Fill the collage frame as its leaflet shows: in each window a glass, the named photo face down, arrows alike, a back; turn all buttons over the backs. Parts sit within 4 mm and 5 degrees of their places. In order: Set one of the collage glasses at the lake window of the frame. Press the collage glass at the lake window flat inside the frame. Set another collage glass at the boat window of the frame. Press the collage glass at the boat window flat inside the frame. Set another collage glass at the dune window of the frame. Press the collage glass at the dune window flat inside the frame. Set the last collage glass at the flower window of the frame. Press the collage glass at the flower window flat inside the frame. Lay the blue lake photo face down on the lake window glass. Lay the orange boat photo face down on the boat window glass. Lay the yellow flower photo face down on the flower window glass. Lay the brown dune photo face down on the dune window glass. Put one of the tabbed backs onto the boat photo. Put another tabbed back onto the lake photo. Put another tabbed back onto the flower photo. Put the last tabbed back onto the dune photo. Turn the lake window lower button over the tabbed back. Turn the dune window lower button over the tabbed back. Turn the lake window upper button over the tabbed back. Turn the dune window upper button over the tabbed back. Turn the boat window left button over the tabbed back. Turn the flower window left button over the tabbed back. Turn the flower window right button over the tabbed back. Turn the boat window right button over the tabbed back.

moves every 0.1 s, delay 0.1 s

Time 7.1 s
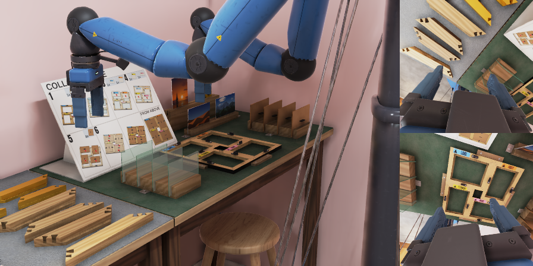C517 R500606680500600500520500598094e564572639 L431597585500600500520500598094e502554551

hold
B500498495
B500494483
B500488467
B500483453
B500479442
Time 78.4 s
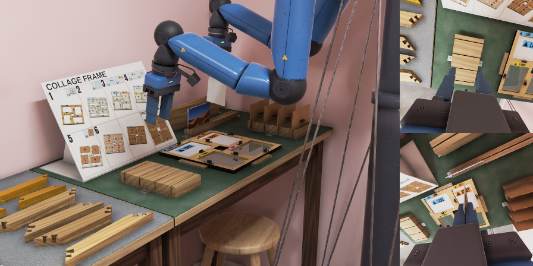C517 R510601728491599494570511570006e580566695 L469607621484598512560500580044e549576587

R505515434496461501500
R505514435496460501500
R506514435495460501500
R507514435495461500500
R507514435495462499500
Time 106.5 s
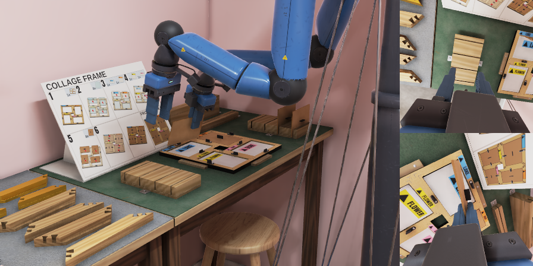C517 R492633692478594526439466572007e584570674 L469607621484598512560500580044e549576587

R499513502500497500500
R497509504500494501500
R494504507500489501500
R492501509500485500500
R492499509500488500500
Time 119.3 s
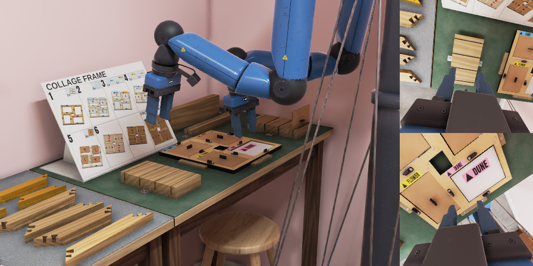C517 R534632674515599508588483545044e603575672 L469607621484598512560500580044e549576587

R541494545499529503500
R541494546500529504500
R541493546501529504500
R541493546501528504500
R540493547501528504500
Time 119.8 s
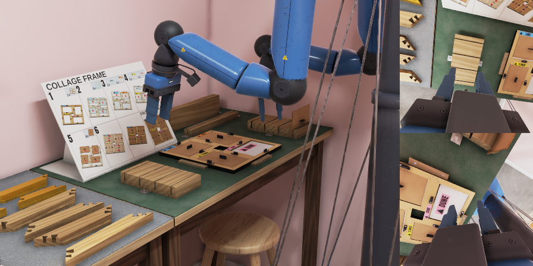C517 R557628699508600499599491493044e624575670 L469607621484598512560500580044e549576587

R539493546502528503500
R537494543503526503500
R532495537503522502500
R526496530502518501500
R518497521501513501500
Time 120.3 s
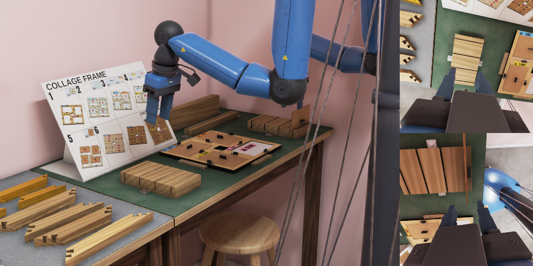C517 R576625721501600499586498449044e626574661 L469607621484598512560500580044e549576587

R511498513501508500500
R506499507501504500500
R502500503501501500500
hold
hold
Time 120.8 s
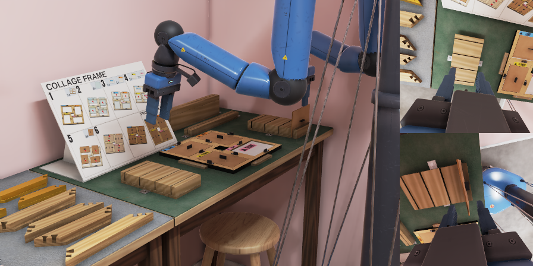C517 R580624726500600500580500440044e623574660 L469607621484598512560500580044e549576587

R500506500500500500497
R500515501500500500494
R501523501
R501527501501500500500
R500523500
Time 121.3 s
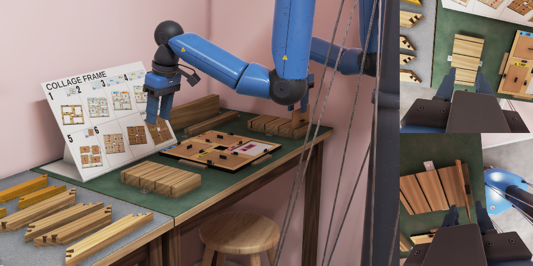C517 R580632727500600500580500440038e624574660 L469607621484598512560500580044e549576587

R500515499500500500462
R500507500
R500503500
R500501500
hold
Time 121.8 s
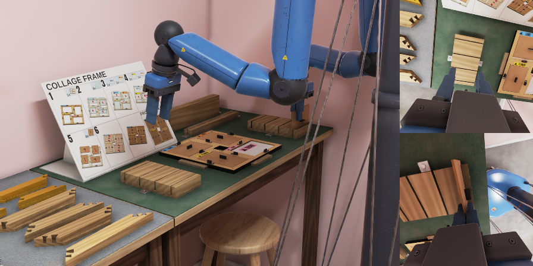C517 R580638727500600500580500440007e624574660 L469607621484598512560500580044e549576587

hold
R500491500
R500480499
R497469496
R492465491500499499500
R481473478
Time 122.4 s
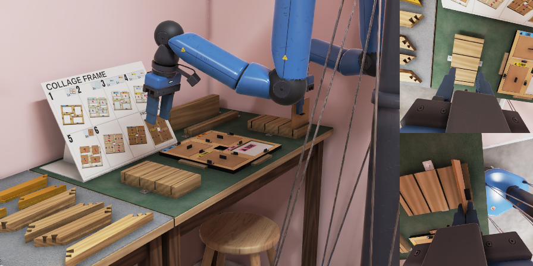C517 R580632726500600500580500440007e624574659 L469607621484598512560500580044e549576587

R469485465498498498500
R461496457497497497500
R457503453497496497500
R457506451496494496500
R457506451495493494500
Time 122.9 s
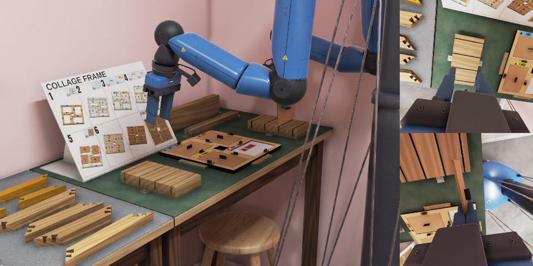C517 R563623707505600499583495444007e627575666 L469607621484598512560500580044e549576587

R458506453494492493500
R461507455494491492500
R469509463495493493500
R477512473496495494500
R487514485498497497500
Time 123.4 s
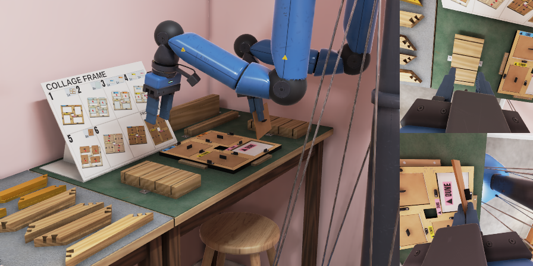C517 R542627683519598492588479458007e609575674 L469607621484598512560500580044e549576587

R496513494
R500508499
hold
R500500500
hold
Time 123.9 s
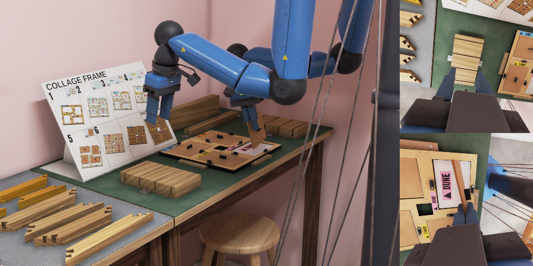C517 R539632680522597491589476460007e605575674 L469607621484598512560500580044e549576587

R500501500
R500507500499499500500
R500513500
R501513500500502500500
R502509499500505500500
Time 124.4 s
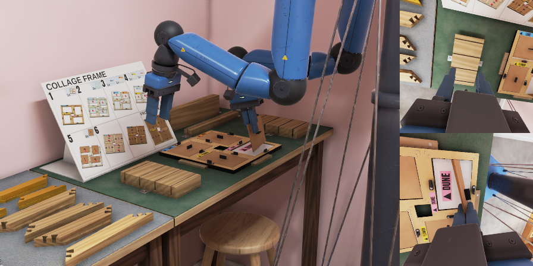C517 R539635679522597490589476461007e605575674 L469607621484598512560500580044e549576587

R504505498500510500500
R505501497500514500500
R506500497500513500500
R506500497499509500537
hold
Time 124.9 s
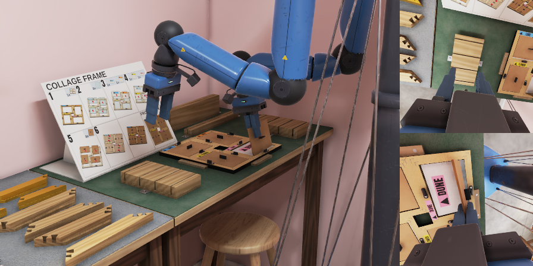C517 R541638678520597486580475445007e608575674 L469607621484598512560500580044e549576587

R501500500500501500500
hold
hold
hold
hold
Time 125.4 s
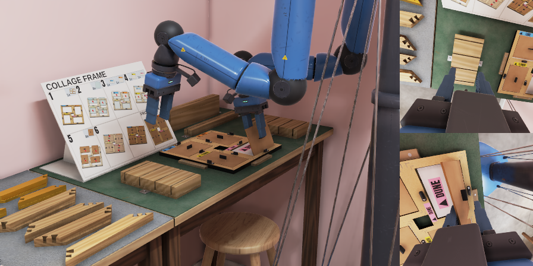C517 R541638678520597485578475443041e609575674 L469607621484598512560500580044e549576587

hold
R499500500
R494502504
R489505509
R484508512
R482512513
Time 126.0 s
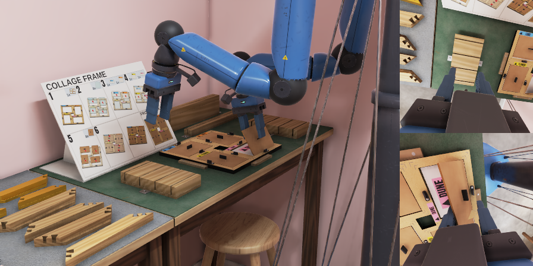C517 R539639680520597485578475443044e606575675 L469607621484598512560500580044e549576587

R484514511
R487515509
R491512506
R494507504
R495503504
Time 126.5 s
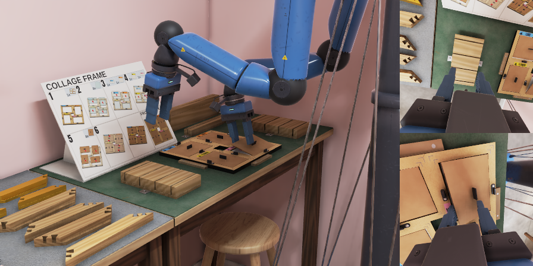C517 R531646685520597485578475443044e596574677 L469607621484598512560500580044e549576587

R496501504
hold
hold
hold
R500491500 L502502503500503500500
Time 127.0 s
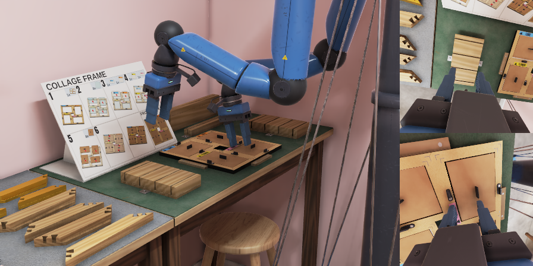C517 R530647687520597485578475443044e594573678 L469607621484598512560500580044e549576587

R500483500500499500500 L505505507500507500496
R502482499500494500500 L509509513499512499500
R505486498501486501495 L513513519498516498491
R507492496501473502500 L516517525498521498500
R509498495501462503491 L519520528498525498489
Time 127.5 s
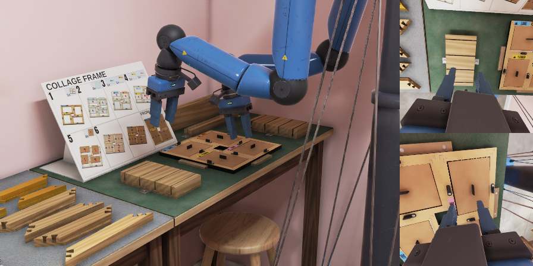C517 R531640686520597488584476451044e596574677 L472611627487598513573500569040e550576587

R511501494501456503500 L520521529497527498500
R511502494500454503495 L520521530497527498495
R510502494499453503500 L519521530497527499500
R510502493499453503496 L519521530497527499495
R510502493498453504500 L519521529497527499500
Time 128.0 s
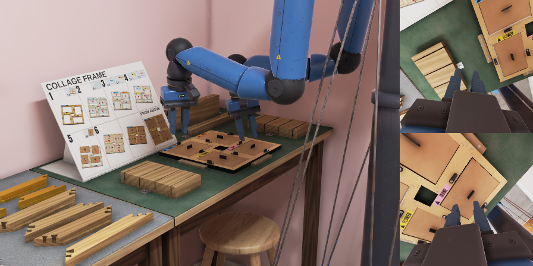C517 R536640683517598505594482528030e605575674 L483623643497599511597501525024e548576589

R510502493498453503496 L519521529497527500495
R510502492497453502500 L519521529497527500500
R510502491497452502495 L518520529497527500496
R510503490496452501500 L517520529498526501500
R510503491496453500496 L516519527498524501500
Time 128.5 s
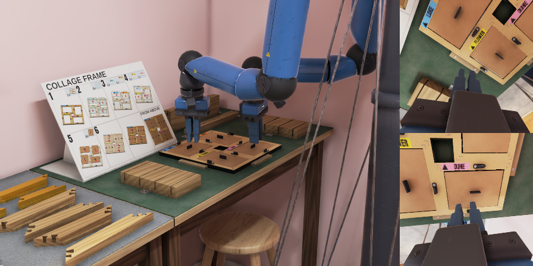C517 R541641679504599510537489592017e619576673 L493635659501600504596500474010e544575595

R511502491496453500500 L514518522498521501500
R511501490496453500497 L511517518499517501500
R511502490497456499500 L507517512499511500500
R510503492498459498500 L502516507500505500503
R508504493498466498500 L498511505
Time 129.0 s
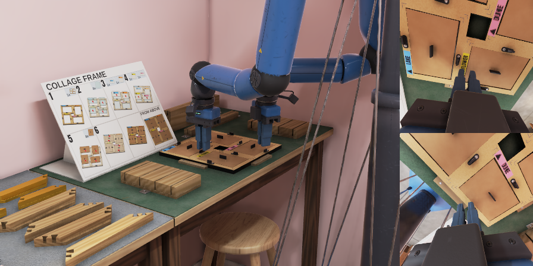C517 R547643674498600503452496588010e628575673 L500645670500600500581500441010e541574603

R506507495498474499500 L495506505500500500500
R503512498499484499500 L493502506
R499514502500493499503 L491500508500500500495
R493509507500497500503 L491500509
R489503511500499500503 L492500510
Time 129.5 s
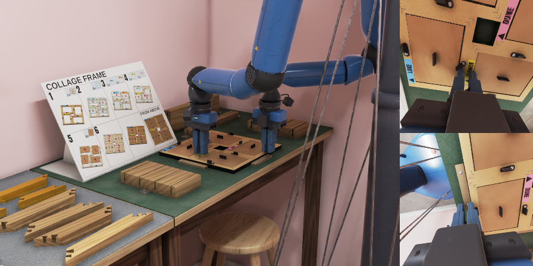C517 R550648672500600501420500560010e628575673 L497648674501600500580499440013e538572607

R488501513500500500503 L494500509
R490500513500501500496 L496500509
R494499512 L498499508
R496499510 L499499506
R499500506 L499499504
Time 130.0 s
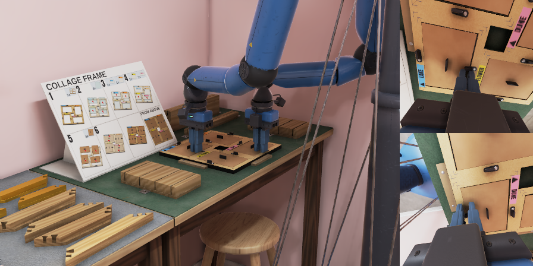C517 R544649678500600500420500560013e623575673 L494649678501600500580499440006e535570612

hold
hold
hold
hold
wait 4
R500493500 L500493501
